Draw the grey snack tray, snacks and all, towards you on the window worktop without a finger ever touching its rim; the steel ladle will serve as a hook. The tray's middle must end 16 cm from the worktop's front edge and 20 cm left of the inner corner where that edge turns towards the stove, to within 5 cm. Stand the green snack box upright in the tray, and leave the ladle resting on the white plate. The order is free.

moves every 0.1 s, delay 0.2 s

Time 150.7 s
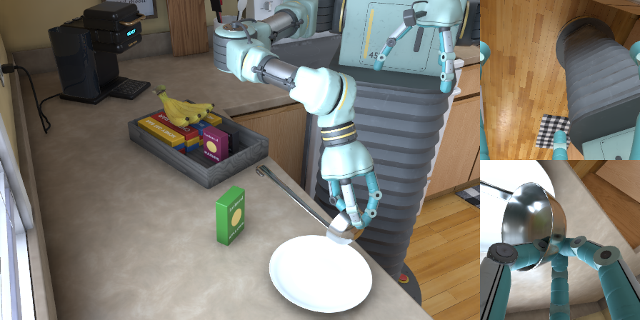C533 R556635398524588460557454432000t500490645i505502645m495502645e505580480 L592581456500600500406500533142t500582647i571459647m429459647e658536439

R495511475497506504500
R497505488498503502500
R499501497
hold
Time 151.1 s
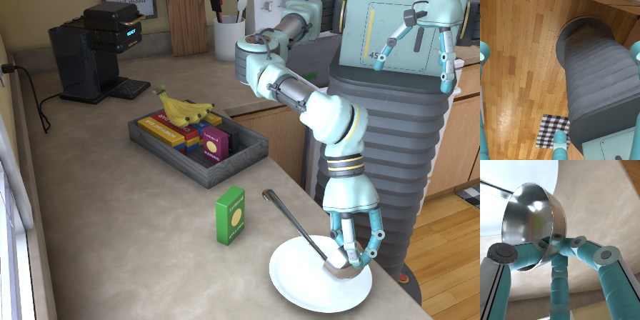C533 R553641384515588454553454429000t500490645i505502645m495502645e514583475 L592581456500600500406500533142t500582647i571459647m429459647e658536439

hold
hold
hold
hold
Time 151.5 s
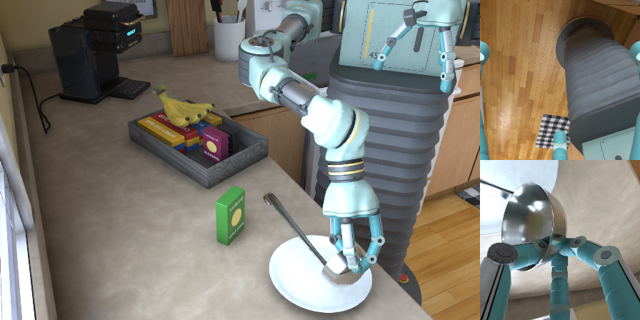C533 R553641384514587453553453429000t500490645i505502645m495502645e514583475 L592581456500600500406500533142t500582647i571459647m429459647e658536439

hold
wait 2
R501508503498501503500
R502517504496502506500
R502524504496502506500
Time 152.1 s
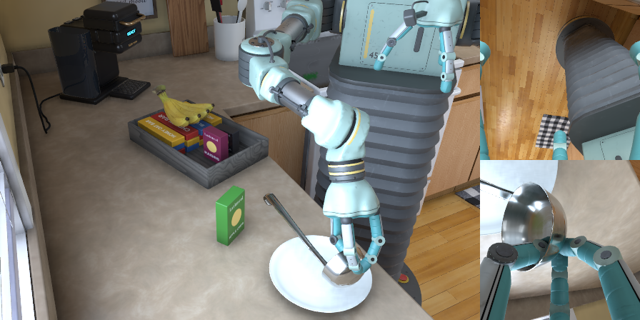C533 R553641384514587453553453429000t500490645i505502645m495502645e514584475 L592581456500600500406500533142t500582647i571459647m429459647e658536439

R502522503
R501515502498501502500
R501508502
hold
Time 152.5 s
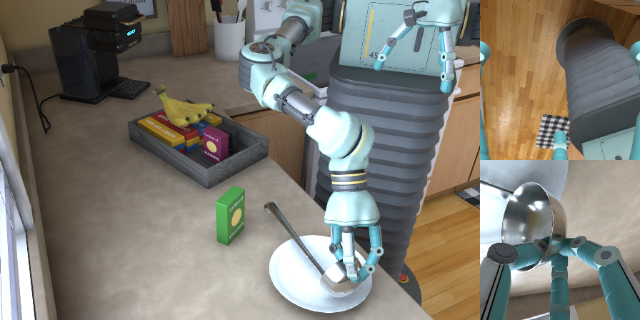C533 R553649384509586449554453430000t500490645i505502645m495502645e514588475 L592581456500600500406500533142t500582647i571459647m429459647e658536439

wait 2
Rt500520488i475486479m525486479
Rt500507496i491495494m509495494
Rt500499500i501500500m499500500
Rt500498500i502501500m499501500
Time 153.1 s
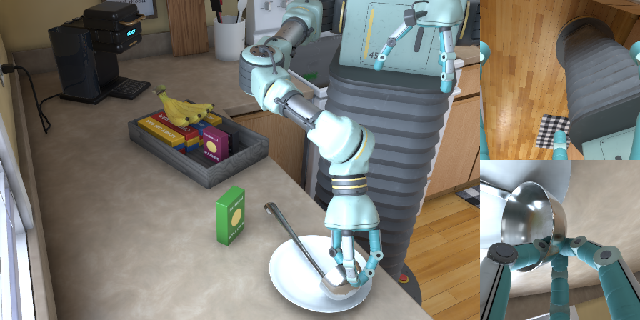C533 R553650384508586449554453430000t500490645i505503645m495503645e514588475 L592581456500600500406500533142t500582647i571459647m429459647e658536439

Rt500497500i502501500m498501500
Rt500497499i503501499m497501499
Rt500486500i513507500m487507500
Rt500479501i521512501m480512501
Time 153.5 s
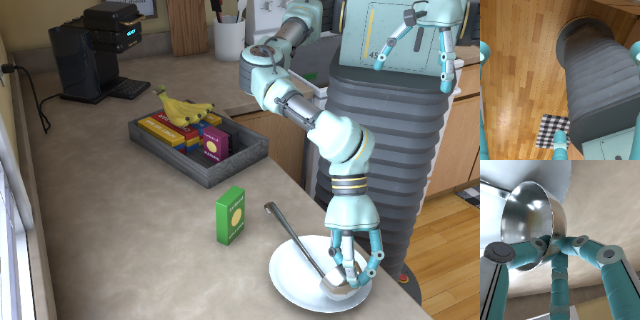C533 R553650384508586449554453430005t500486645i507504646m492504646e514588475 L592581456500600500406500533142t500582647i571459647m429459647e658536439

Rt500478502i522513502m478513502
Rt500488501i516509501
hold
hold
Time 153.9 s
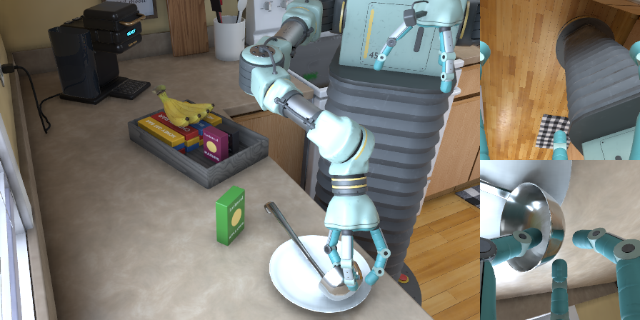C533 R553650384508586449554453430049t500465646i527515647m473515647e514588475 L592581456500600500406500533142t500582647i571459647m429459647e658536439

R500497503
R499487509m499501500
R498475516
R497461521e480481510
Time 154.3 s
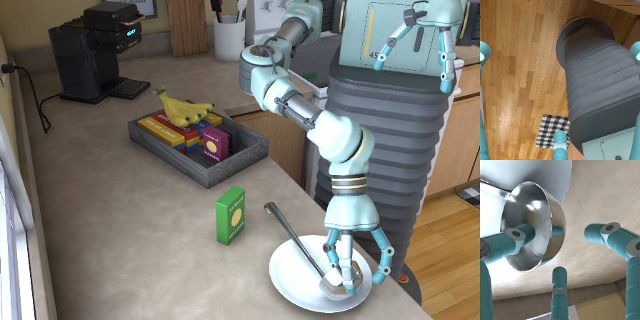C533 R553650384508586449554453430058t500463647i532518646m468518647e514588476 L592581456500600500406500533142t500582647i571459647m429459647e658536439

R496453524e480478509
R494445523501499501500e482472509
R488442522503498502500
R474451527507495503500
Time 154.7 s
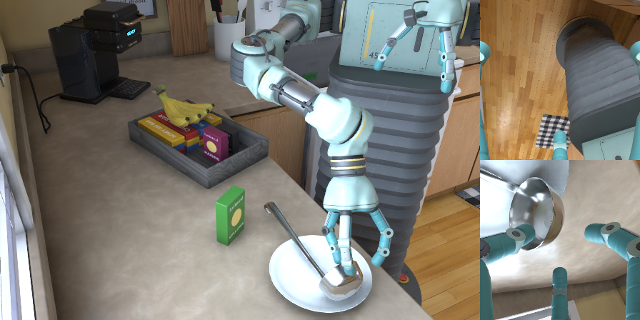C533 R552639390508585449554453430059t500463647i532518646m467519647e507581479 L592581456500600500406500533142t500582647i571459647m429459647e658536439

R460467535512492505500
R449483542515490506500
R443490545516489506500
R442493546517488507500
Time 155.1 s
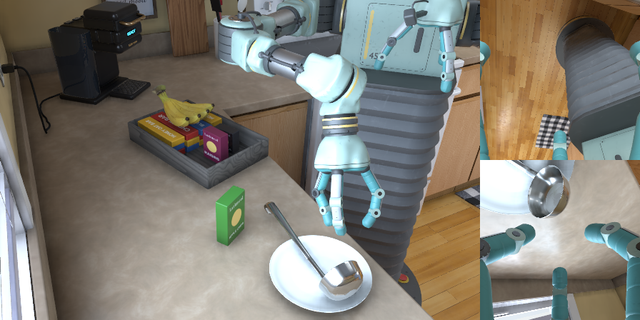C533 R544625398507589456559460430059t500463647i533518646m467519647e499571484 L592581456500600500406500533142t500582647i571459647m429459647e658536439

R442494547517488507500
R442496547517488507500
R442499546517488506500
R444503545518488505500
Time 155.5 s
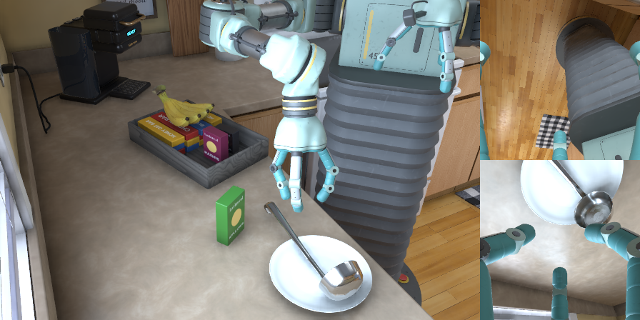C533 R526623412505596472570477433059t500463647i533518646m467519647e490565493 L592581456500600500406500533142t500582647i571459647m429459647e658536439

R447507543518488505500
R455508537516489504500
R465507528512491503500
R479504518508494502500
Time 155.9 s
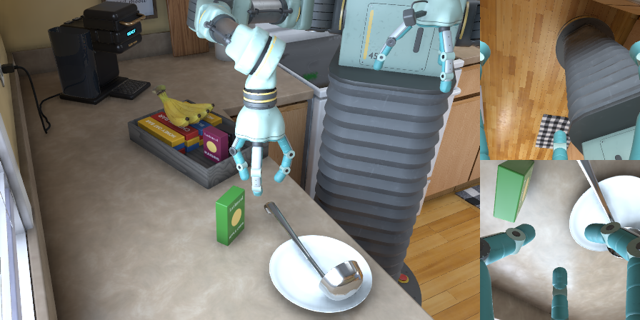C533 R508625426502600491579493439059t500463647i533518646m467519647e485562500 L592581456500600500406500533142t500582647i571459647m429459647e658536439

R490502510
hold
hold
hold
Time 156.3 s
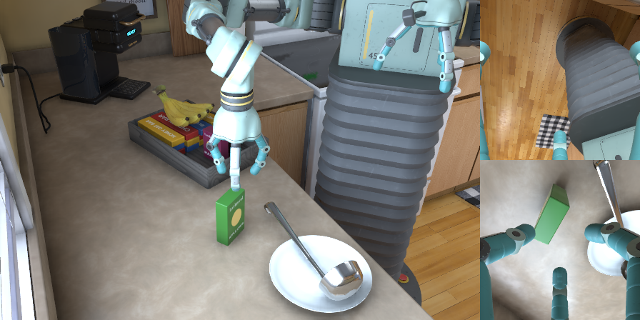C533 R501627432500600500583500445059t500463647i533518646m467519647e484562501 L592581456500600500406500533142t500582647i571459647m429459647e658536439

R500513501500498500500
R499527502500497500500
R499538502500496500500
R499540502
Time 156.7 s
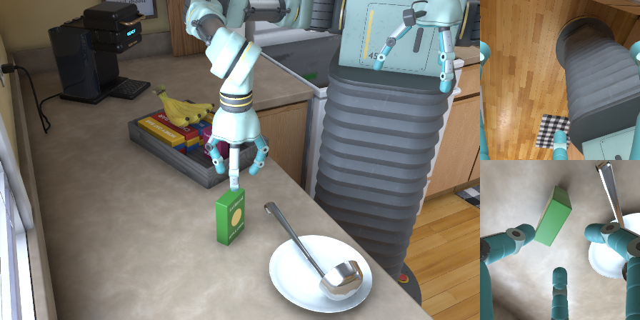C533 R500630432500600500584500446059t500463647i533518646m467519647e484563501 L592581456500600500406500533142t500582647i571459647m429459647e658536439

R500536501
R501531501
R501520501
hold
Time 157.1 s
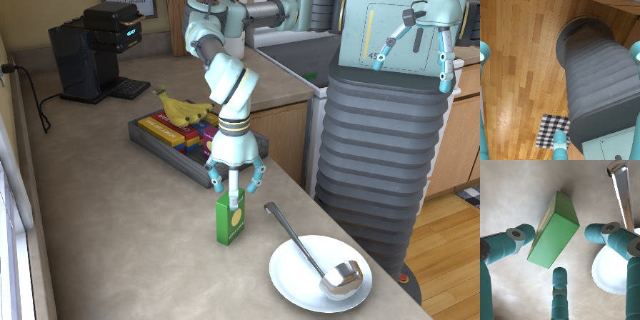C533 R500642432500600500585500448059t500463647i533518646m467519647e483570500 L592581456500600500406500533142t500582647i571459647m429459647e658536439

hold
R502500501
hold
hold
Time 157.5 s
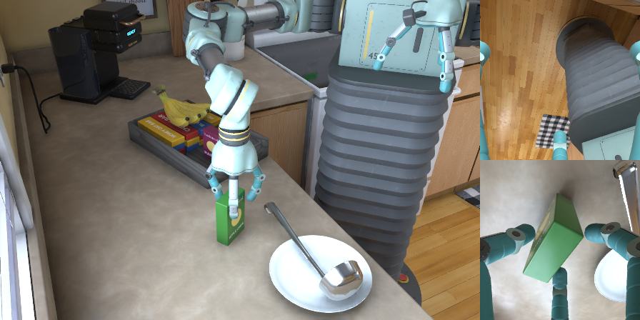C533 R500645432500600500585500448059t500463647i533518646m467519647e483572500 L592581456500600500406500533142t500582647i571459647m429459647e658536439

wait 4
Rt500505500i496498500m505497500
hold
Rt500505500i496498500m505497500
Rt500505500i496498500m505497500
Rt500505500i496498500m505497500
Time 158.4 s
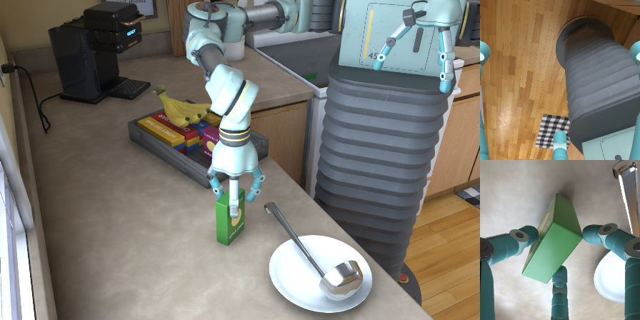C533 R500645432500600500585500448050t500467646i529517646m472516647e483572500 L592581456500600500406500533142t500582647i571459647m429459647e658536439

Rt500505500i496498500m505497500
Rt500499500i496498500m505497499
Rt500499500i496497500m500500499
Ri496497500
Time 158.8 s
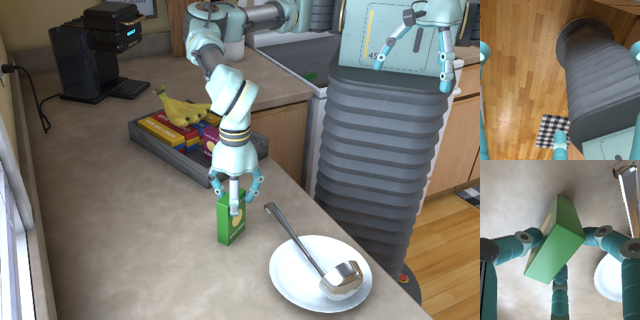C533 R500645432500600500585500448042t500471647i525515647m476514647e483572500 L592581456500600500406500533142t500582647i571459647m429459647e658536439

Ri496497500
Ri495497500
Ri499499499
Rt500505499i496497498m504497499
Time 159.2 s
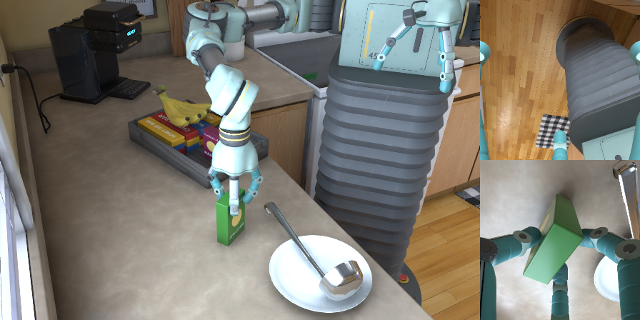C533 R500645432500600500585500448040t500469647i522513647m476514646e483572500 L592581456500600500406500533142t500582647i571459647m429459647e658536439

Rt500509497i493495496m509495497
Rt500511496i490493495m511493496
Rm508494497
Rt500510497i493493497
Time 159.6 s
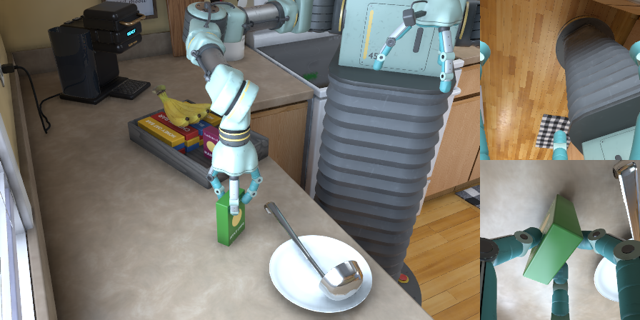C533 R500645432500600500585500448032t500471646i517512645m482513645e483572500 L592581456500600500406500533142t500582647i571459647m429459647e658536439

Ri495492497m503495498
R502490501i496492498m503494498
R502475501
R501455501i493494497m505495498
R501438503500499500500
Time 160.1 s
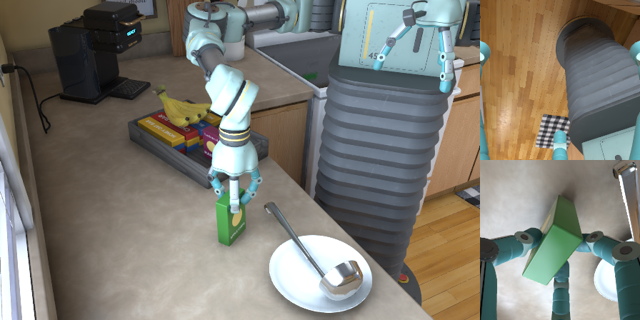C533 R500644432500600500585500448032t500471647i516512645m482512645e483571500 L592581456500600500406500533142t500582647i571459647m429459647e658536439

R499432510500495500500
R496435521500489500500
R493450532500482500500i496493497
R490468541500478500500
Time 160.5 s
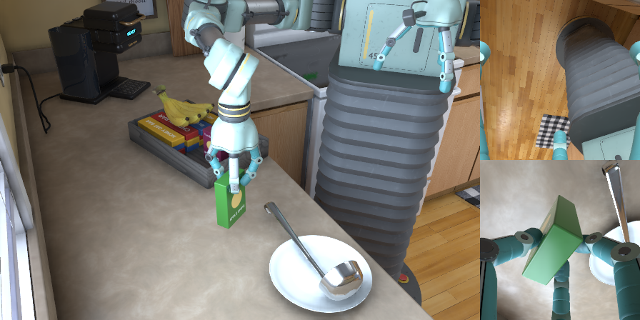C533 R499625434500600500587500451030t500471647i515513645m483512645e483560503 L592581456500600500406500533142t500582647i571459647m429459647e658536439

R488483545500475500500
R487492547500474500500
R487495547500473501500
R488497547500473501500i497492497m504494498e483497540
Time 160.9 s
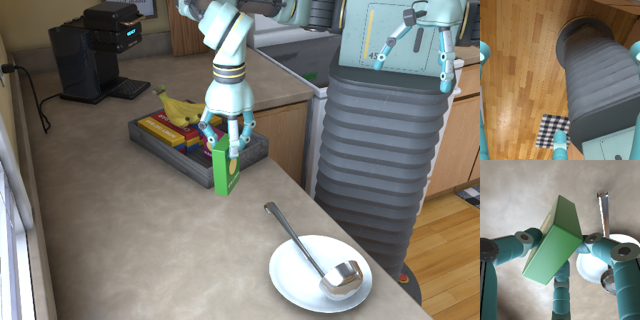C533 R496617445500600500596500470030t500471647i515512645m483512645e476555515 L592581456500600500406500533142t500582647i571459647m429459647e658536439

R489497547501473501500e485497540
R489496547501474500500e486498542
R489496547501474500500
R488497547500474500500t500510497i495494497m504495498
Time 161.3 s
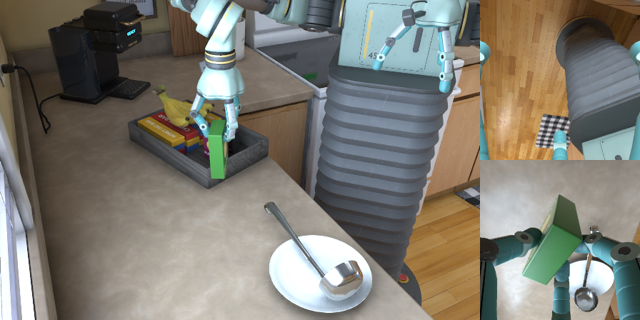C533 R492616459500600499600500499030t500471647i515512645m484512645e471555529 L591581456500600500406500533142t500582647i571459647m429459647e658536439

R488497547500473500500
R488497547500473500500
R488497546501473500500
R489498544501474500500
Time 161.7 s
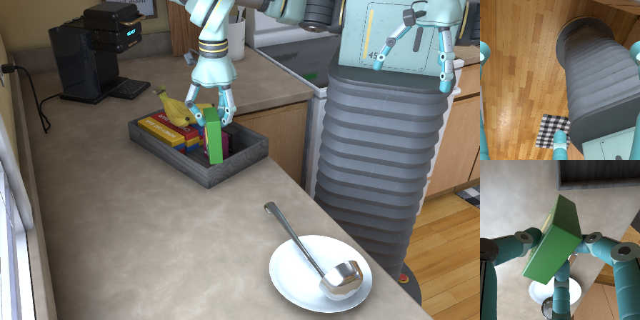C533 R488616474500600499596500527030t500471647i515512645m484512645e467556544 L592581456500600500406500533142t500582647i571459647m429459647e658536439

R490500541501474500500
R491501537500474501500
R493502532500476501500
R495502526500480500500
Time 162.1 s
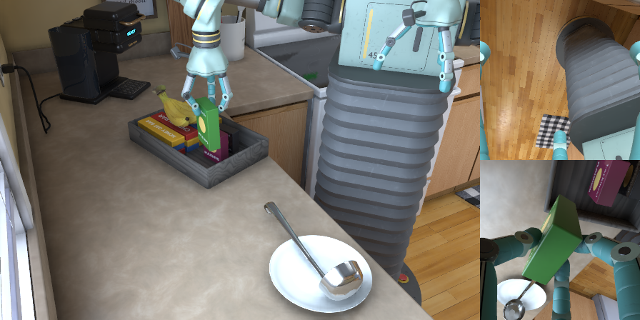C533 R484616487500600500585500553030t500471647i515512645m484512645e465560557 L592581456500600500406500533142t500582647i571459647m429459647e658536439

R497502518500486500500
R499501511
R500499505
hold
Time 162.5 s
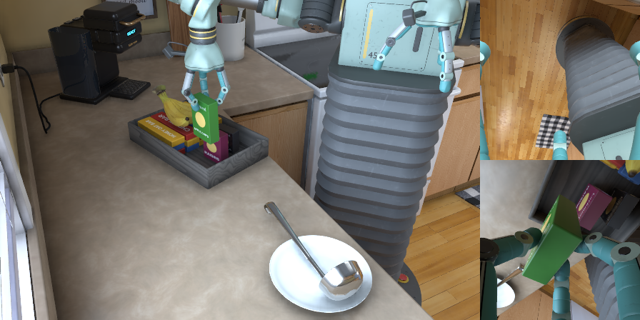C533 R481617495500600499572500570030t500471647i515512645m484512645e465563563 L592581456500600500406500533142t500582647i571459647m429459647e658536439

hold
hold
R500511502
R498525504
R498540504
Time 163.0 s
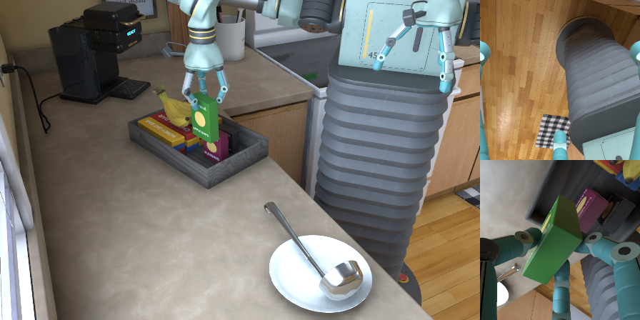C533 R481617495500600500571500570030t500471647i515512645m484512645e465564564 L592581456500600500406500533142t500582647i571459647m429459647e658536439

R499546504
R500548502
R501547501
R501540501
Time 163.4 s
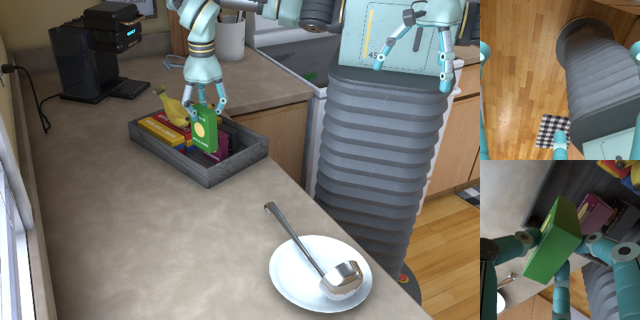C533 R480629496500600500571500570030t500471647i515512645m484512645e465568565 L592581456500600500406500533142t500582647i571459647m429459647e658536439

R502531501
R502519501
hold
hold
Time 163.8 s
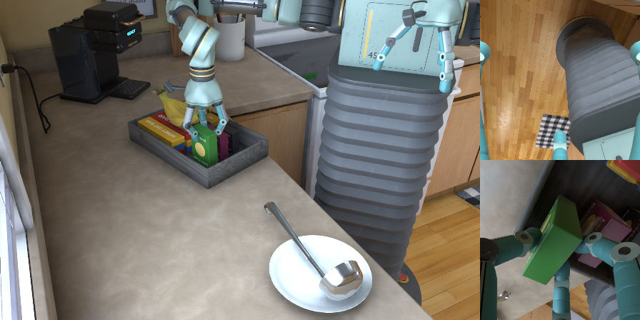C533 R480641496500600500571500570030t500471647i515512645m484512645e464571564 L592581456500600500406500533142t500582647i571459647m429459647e658536439

hold
hold
Rt500505499i498496499m502497499
Rt500499500i499500500m501500500
Rt500498500i501501500m499501500
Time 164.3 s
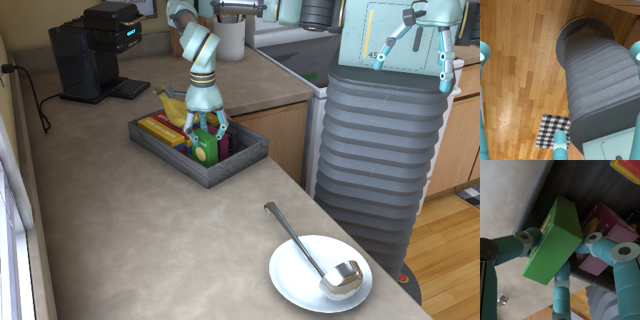C533 R480643496500600499571500570030t500471647i515512645m484512645e464572564 L592581456500600500406500533142t500582647i571459647m429459647e658536439

Rt500497500i503501500m497501500
Rt500497500i504502500m495502500
Rt500493500i512505501m489505501
Rt500493499i514506501m487505501
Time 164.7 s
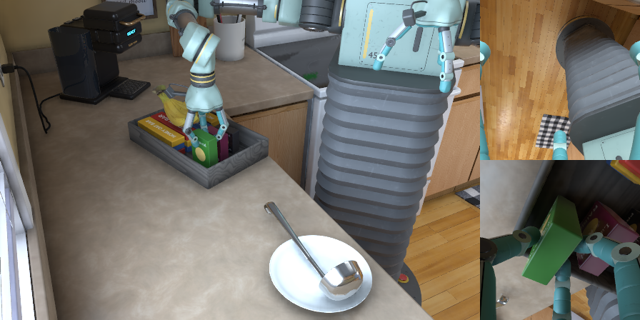C533 R480643496500600500571500570034t500468647i516513645m483513645e464572564 L592581456500600500406500533142t500582647i571459647m429459647e658536439

Rt500497499i512504501m489504501
Ri508502501m493502501
Rt500501500
R501491501m498500501
